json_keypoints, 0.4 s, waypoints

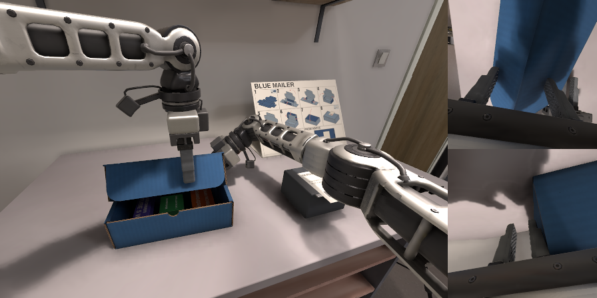R 603 -3 45, -9 80 -59, -99 -11 0, 20. L 461 17 152, 3 0 -100, 99 10 3, 71. Base. Camera 130 -12 348, 89 -12 -44, -14 -99 0
{"right": {"points": [613.2, -100.0, 115.2, 622.5, -1.3, 44.7, 582.9, -5.6, 44.8]}, "left": {"points": [457.1, 17.2, 272.3, 506.3, 21.9, 154.0, 416.0, 13.0, 150.8]}, "base": [0.0, 0.0, 0.000]}

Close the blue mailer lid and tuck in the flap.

{"right": {"points": [613.4, -99.9, 114.9, 623.0, -1.2, 44.4, 583.0, -5.5, 44.5]}, "left": {"points": [442.9, 15.9, 241.6, 507.7, 22.1, 131.2, 419.3, 13.4, 115.6]}, "base": [0.1, 0.0, 0.000]}
